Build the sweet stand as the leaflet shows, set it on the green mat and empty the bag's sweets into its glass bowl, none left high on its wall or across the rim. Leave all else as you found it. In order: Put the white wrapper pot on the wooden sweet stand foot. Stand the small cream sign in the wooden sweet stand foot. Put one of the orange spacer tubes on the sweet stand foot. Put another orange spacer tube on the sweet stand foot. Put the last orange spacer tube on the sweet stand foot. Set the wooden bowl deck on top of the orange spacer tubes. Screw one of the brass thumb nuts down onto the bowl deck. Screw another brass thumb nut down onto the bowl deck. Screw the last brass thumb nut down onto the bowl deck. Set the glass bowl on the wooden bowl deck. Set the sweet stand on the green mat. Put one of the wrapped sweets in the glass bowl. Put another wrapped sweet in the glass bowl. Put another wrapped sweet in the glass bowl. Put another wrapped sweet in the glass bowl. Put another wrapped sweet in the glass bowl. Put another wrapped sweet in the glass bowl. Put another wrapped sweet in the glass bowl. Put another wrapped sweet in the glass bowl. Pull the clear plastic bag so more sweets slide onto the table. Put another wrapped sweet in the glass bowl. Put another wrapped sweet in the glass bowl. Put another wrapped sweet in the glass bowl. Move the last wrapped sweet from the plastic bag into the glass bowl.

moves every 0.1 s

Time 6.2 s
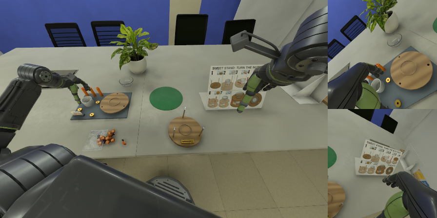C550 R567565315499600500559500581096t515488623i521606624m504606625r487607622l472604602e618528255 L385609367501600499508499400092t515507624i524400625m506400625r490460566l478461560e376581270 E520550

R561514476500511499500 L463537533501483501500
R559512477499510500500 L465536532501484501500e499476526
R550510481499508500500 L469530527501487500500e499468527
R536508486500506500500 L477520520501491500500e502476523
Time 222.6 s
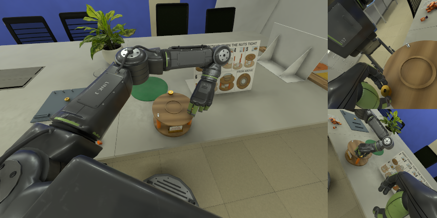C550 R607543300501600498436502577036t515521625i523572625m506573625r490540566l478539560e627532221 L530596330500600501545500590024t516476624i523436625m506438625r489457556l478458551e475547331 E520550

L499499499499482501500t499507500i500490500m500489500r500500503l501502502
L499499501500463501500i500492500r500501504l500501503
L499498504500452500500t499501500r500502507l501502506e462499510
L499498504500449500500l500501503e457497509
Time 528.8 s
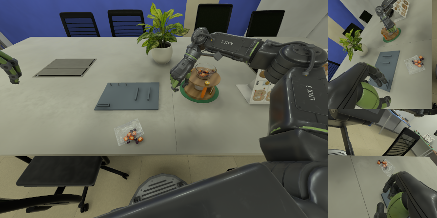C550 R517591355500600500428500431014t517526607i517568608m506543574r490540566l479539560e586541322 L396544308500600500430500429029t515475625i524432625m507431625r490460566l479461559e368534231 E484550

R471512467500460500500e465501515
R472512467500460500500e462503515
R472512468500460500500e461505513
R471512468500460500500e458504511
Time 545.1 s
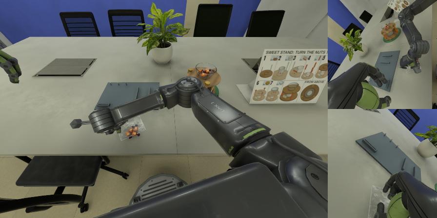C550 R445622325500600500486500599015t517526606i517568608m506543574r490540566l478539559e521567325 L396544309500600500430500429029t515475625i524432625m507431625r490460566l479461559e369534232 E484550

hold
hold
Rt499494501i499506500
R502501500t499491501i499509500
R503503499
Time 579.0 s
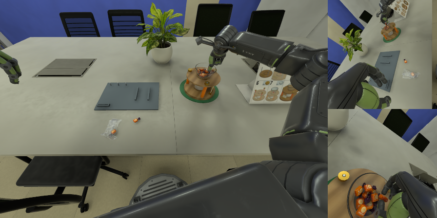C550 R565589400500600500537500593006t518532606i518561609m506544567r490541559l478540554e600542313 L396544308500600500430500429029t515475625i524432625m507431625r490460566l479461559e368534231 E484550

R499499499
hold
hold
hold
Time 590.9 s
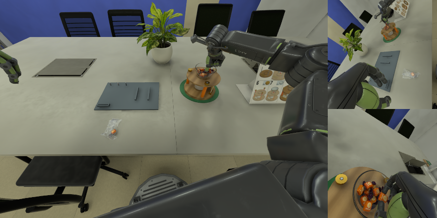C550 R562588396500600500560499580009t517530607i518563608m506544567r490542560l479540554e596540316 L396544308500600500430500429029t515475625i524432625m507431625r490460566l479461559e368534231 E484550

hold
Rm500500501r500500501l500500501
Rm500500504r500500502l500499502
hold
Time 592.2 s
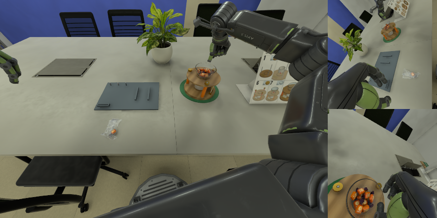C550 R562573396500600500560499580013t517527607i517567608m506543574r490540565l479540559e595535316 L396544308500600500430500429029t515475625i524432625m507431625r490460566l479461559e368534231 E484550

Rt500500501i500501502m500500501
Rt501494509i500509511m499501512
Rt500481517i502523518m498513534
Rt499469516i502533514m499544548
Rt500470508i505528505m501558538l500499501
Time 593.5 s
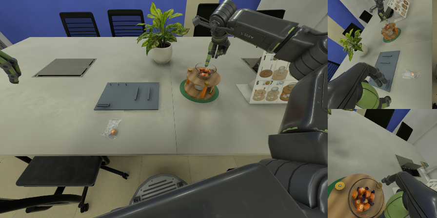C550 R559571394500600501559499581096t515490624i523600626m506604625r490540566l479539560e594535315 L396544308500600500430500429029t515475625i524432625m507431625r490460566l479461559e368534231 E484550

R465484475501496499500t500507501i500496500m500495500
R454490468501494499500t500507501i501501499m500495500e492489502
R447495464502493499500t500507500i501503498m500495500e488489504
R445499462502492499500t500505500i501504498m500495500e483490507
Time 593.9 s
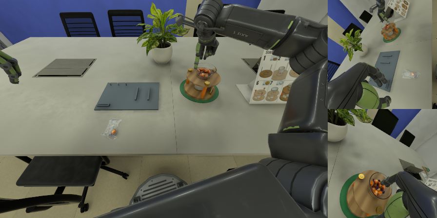C550 R540568381502600504551496586083t515499624i524595627m506598625r490540566l479539560e591530316 L396544308500600500430500429029t515475625i524432625m507431625r490460566l479461559e369534231 E484550

R445502462502492499500t500504500i500509498m500495500
R445504462502492499500t500505500m500495500
R445506461502492499500t500506500m500495500
R445507461502491499500m500495500
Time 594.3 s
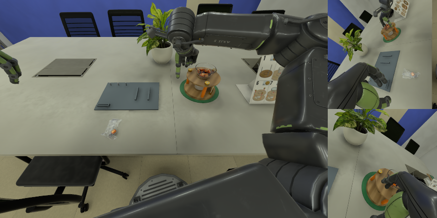C550 R516570365504600508540491591078t515504624i523602626m506592625r490540566l479539560e581527321 L396544308500600500430500429029t515475625i524432625m507431625r490460566l479461559e369534231 E484550

R445508462502491499500t500505500m500495500
R445509462502491499500t500505500m500495500e456482506 L501499499
R446510462502490500500m500495500e452482503
R447511462503490500500t500504500m500495500e449486501
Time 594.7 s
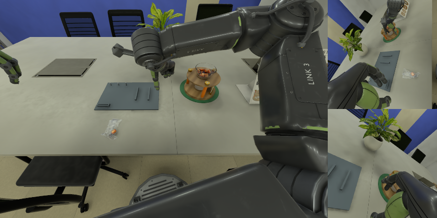C550 R492574349504599513527487595070t515509624i523602626m506586625r490540566l479539560e562521324 L396544308500600500430500429029t515475625i524432625m507431625r490460566l479461559e369534231 E484550

R447514461503491500500t500504500m500495500e444486497
R448514463503491500500t500504500m500495500e443490494
R448516463502491500500m500495500e442499493
R448519463502491500500t499503500m501495500e442507492
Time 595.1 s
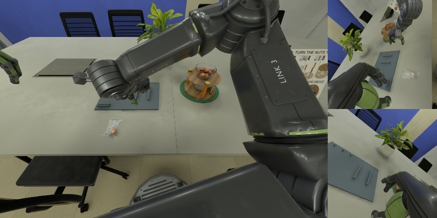C550 R469582333503598517514483597063t515513624i523602626m506580625r490540566l479539560e538518322 L396544309500600500430500429029t515475625i524432625m507431625r490460566l479461559e369534231 E484550

R449521463503491500500t499503500m501495500e443522494
R450523464503491500500t500503500m500495500e445543498
R452528466502492501500t500497500m500495500e448552496
R455532468502493501500m500495500e453549490
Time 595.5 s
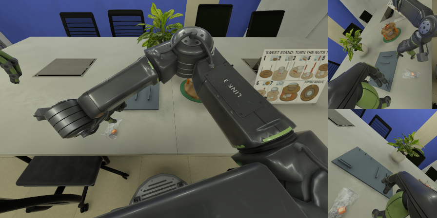C550 R447593319501598521502479598059t515514624i523602626m506573625r490540566l479539560e515533320 L396544309500600500430500429029t515475625i524432625m507431625r490460566l479461559e369534232 E484550

R463535472503493501500m500495500e460551487
R472535479503494501500m500495500e471552488
R484531487m500495500e484544493
R494525494501498501500m500495500e494531496
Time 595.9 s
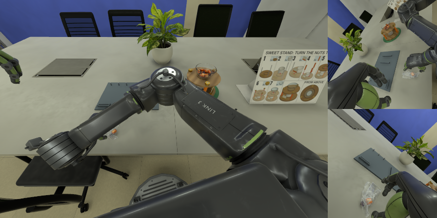C550 R437606311500597524496476597058t515512624i523602626m506568625r490540566l479539560e502553316 L396544309500600500430500429029t515475625i524432625m507431625r490460566l479461559e369534232 E484550

R499514498m500495500e498518498
Rm500495500
R501499499500499500500m500495500
Rm500495500
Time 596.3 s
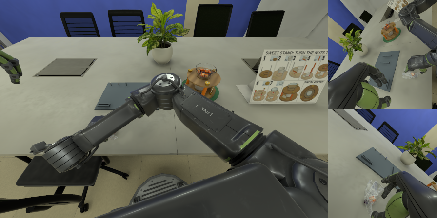C550 R436610311499597524494476597055t515512624i523602626m506561625r490540566l479539560e502558315 L396544309500600500430500429029t515475625i524432625m507431625r490460566l479461559e369534232 E484550

Rm500495500
Rm500495500
Rm500495500
R502498500m500495500
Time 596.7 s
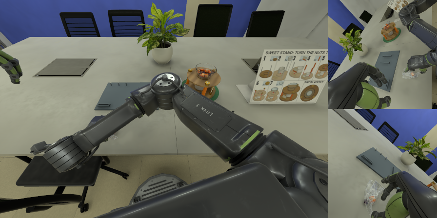C550 R436610311499597524494476597052t515512624i523602626m506555625r490540566l479539560e502558315 L396544309500600500430500429029t515475625i524432625m507431625r490460566l479461559e369534232 E484550

Rm500495500
R502499500t500504500i501500500m500499499l500500499
Rt500506500i500499501m500499499r500500498l500500498
Ri500497500m500498500r499500500l500501500
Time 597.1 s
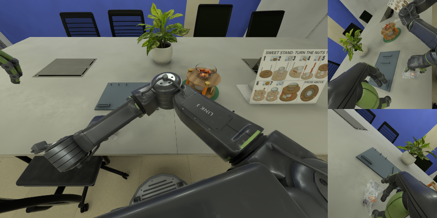C550 R436610311499597524494476597046t515516624i524601626m506552624r490540565l479539559e502558315 L396544309500600500430500429029t515475625i524432625m507431625r490460566l479461559e369534232 E484550

Rt500505500m500498501l500500501
Rt500504500i500497500r500500501
Rt500504500i500497500
Rt500504500i500496500
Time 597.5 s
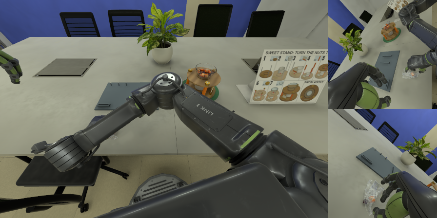C550 R436610311499597524494476597038t515520624i524596626m506550626r490540566l478539560e502558315 L396544309500600500430500429029t515475625i524432625m507431625r490460566l479461559e369534232 E484550

Rt500504500
Rt500504500i500497500
Rt500504500i500497500
Rt500504500i500497500
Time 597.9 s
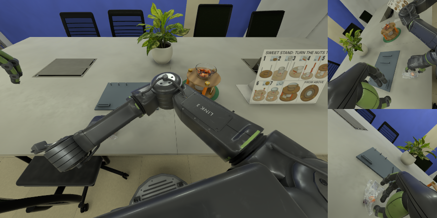C550 R436610311499597524494476597032t515525624i523592626m506550626r490540566l478539560e502558315 L396544309500600500430500429029t515475625i524432625m507431625r490460566l479461559e369534232 E484550

Rt500504500i500497500
Rt500504500i500497500
Rt500504500i500497500
Rt500504500i500497500
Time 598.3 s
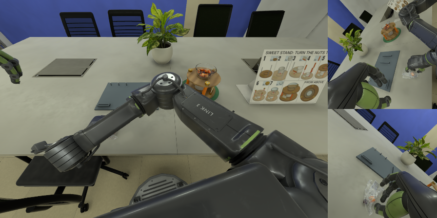C550 R436610311499597524494476597025t515530624i523589626m506550626r490540566l478539560e502558315 L396544309500600500430500429029t515475625i524432625m507431625r490460566l479461559e369534232 E484550

Rt500504500i500497500
Rt500504500i500497500
Rt500504500i500497500
Rt500504500i500496500
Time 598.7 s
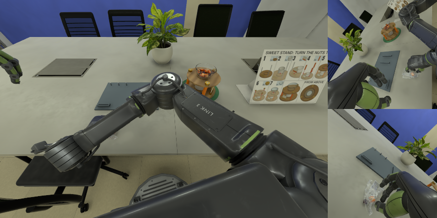C550 R436610311499597524494476597019t516534624i523585626m506550626r490540566l478539560e502558315 L396544309500600500430500429029t515475625i524432625m507431625r490460566l479461559e369534232 E484550

Rt499504500
Rt499504500i500496500
Rt500504500i500496500
Rt500504500i500496500
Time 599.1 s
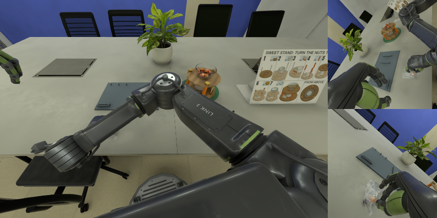C550 R436610311499597524494476597012t515539625i523580626m506550626r490540566l478539560e502558315 L396544309500600500430500429029t515475625i524432625m507431625r490460566l479461559e369534232 E484550

Rt500504500i500495500
Rt500504500i500495500
Ri500494500
Ri500494500
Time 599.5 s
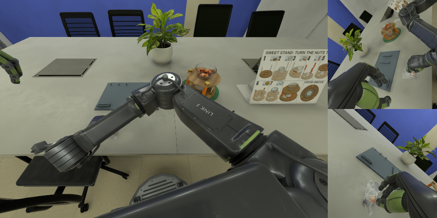C550 R436610311499597524494476597006t515541625i523574626m507551626r490540566l478539560e502558315 L396544309500600500430500429029t515475625i524432625m507431625r490460566l479461559e369534232 E484550

Ri500494499
R502504498500503500500i500494499
R504512497500507500500i500494500e494516494
R504516497500509500500e495525493
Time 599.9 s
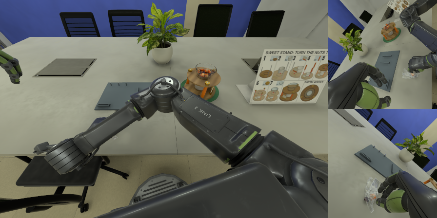C550 R437613311500597524499476597003t515542625i523568625m507551626r490540566l478539560e501560314 L396544309500600500430500429029t515475625i524432625m507431625r490460566l479461559e369534232 E484550

R503516499500509500500i500496500e494522492
R501513499500507501500i500495500
R501510499t500503499i500495500m500497499
R501505500t500506499i500495500m500495499
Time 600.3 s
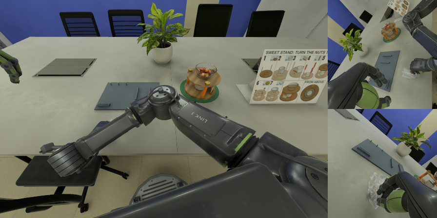C550 R438619310502597524508476597000t515542625i523561626m507551626r490540566l478539560e500567312 L396544309500600500430500429029t515475625i524432625m507431625r490460566l479461559e369534232 E484550

Ri500495500
Ri500495500
R502499499i500495500
Ri500494500
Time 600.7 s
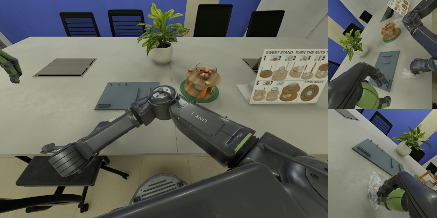C550 R438619310502597524508476597000t516543625i523556626m507551627r490540566l478539560e500567312 L396544309500600500430500429029t515475625i524432625m507431625r490460566l479461559e369534232 E484550

Ri500494500
R501500500i500494499
R501503500i500493498e499505498
R501505499t500515496i499494498m499492496r500500499l501500499e499510497
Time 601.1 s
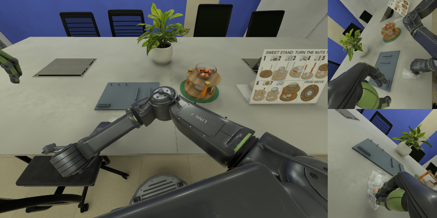C550 R438620310502597524508476597000t516542626i525551626m507550627r490540566l478539560e500568312 L396544309500600500430500429029t515475625i524432625m507431625r490460566l479461559e369534232 E484550

R501505499t502528489i497489495m498486492r500500497l501500497e501510498
R501504500t504540480i494484492m497481488e499509497
R501504500t504539480m497481488r500500497l501500497e499507497
R501505499r500500497l501500497
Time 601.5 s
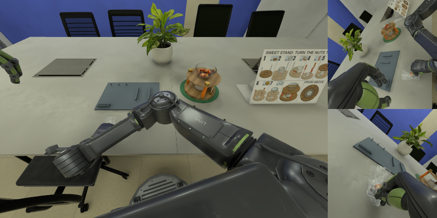C550 R437623310502597524508476597000t516557621i526548624m505540621r490540563l479539557e500572312 L396544309500600500430500429029t515475625i524432625m507431625r490460566l479461559e369534232 E484550

R501505499t503528484m499489493
R501505499i494487494r500500497l500500498
R501504499t503525485r500500497l500500498
R501504499i495486493l500500498e499508497
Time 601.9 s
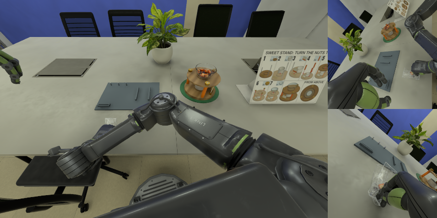C550 R437625310502597524508476597000t514557621i521550625m505539620r491540559l479539554e500573311 L396544309500600500430500429029t515475625i524432625m507431625r490460566l479461559e369534232 E484550

R501504500i497483492r500501498l500501498e501512497
R502505500e501511497
Rr499501499l500501499e500508497
R500499500r499501499l500501499
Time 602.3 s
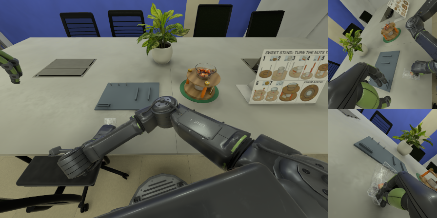C550 R437626311501597525509475597000t515557621i523549625m505539620r490541558l479540552e501577311 L396544309500600500430500429029t515475625i524432625m507431625r490460566l479461559e369534232 E484550

R500499500i496485492
Rr500501499l500501499
Rr500501499l500501499
hold
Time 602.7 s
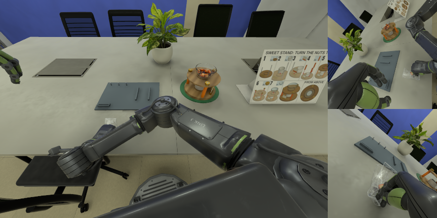C550 R437625311502597524508476597000t514558621i523549624m505539620r490542556l478541551e501577311 L396544309500600500430500429029t515475625i524432625m507431625r490460566l479461559e369534232 E484550

Rr500502499
R501499499t505522486i496486493m499493495r500501500e498495500
R501497499t503510493i498492496m500500499r500499502l500499501e497493500
R501495499t501490501i500502500m501511503r500498506l501498506e497494500
